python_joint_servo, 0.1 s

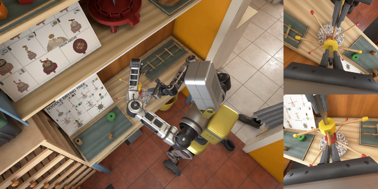R joints 62 25 -86 125 15 -90 -99, 432 -8 188, 74 18 -64, 23 -97 0, 9. L joints 98 7 -95 64 -81 91 -111, 522 13 260, 0 0 -100, -23 97 0, 14. Torso joints 490. Base. Camera 41 527 1471, 29 -33 -90, -78 -62 -2
right.servo_j([1.081, 0.443, -1.506, 2.186, 0.257, -1.572, -1.735])
right.gripper.move(0.009)
left.servo_j([1.711, 0.129, -1.650, 1.112, -1.416, 1.580, -1.931])
left.gripper.move(0.014)
torso.move(0.490)
base.move(0.000, 0.000, 0.000)

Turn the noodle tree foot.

right.servo_j([1.086, 0.444, -1.501, 2.168, 0.264, -1.554, -1.742])
right.gripper.move(0.000)
left.servo_j([1.709, 0.129, -1.656, 1.122, -1.424, 1.574, -1.922])
left.gripper.move(0.000)
